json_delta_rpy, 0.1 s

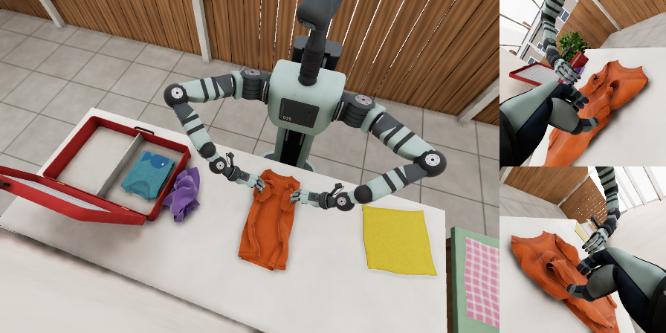R 380 -82 72, -2 35 -94, -4 94 35, 29, tips 12 18 104, 18 60 105, 4 61 105, -11 61 102. L 376 102 64, 0 -34 -94, -1 94 -34, 30, tips 12 -18 104, 17 -61 106, 3 -60 105, -10 -61 102. Base. Camera 826 46 1082, -46 -16 -87, -33 94 0

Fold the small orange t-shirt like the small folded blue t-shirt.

{"right": {"position": {"x": -1.4, "y": 2.2, "z": -8.6}, "grip": 0.37}, "left": {"position": {"x": -0.3, "y": -2.2, "z": -8.8}, "rotation": {"roll": -0.2, "pitch": -0.1, "yaw": -0.1}}}
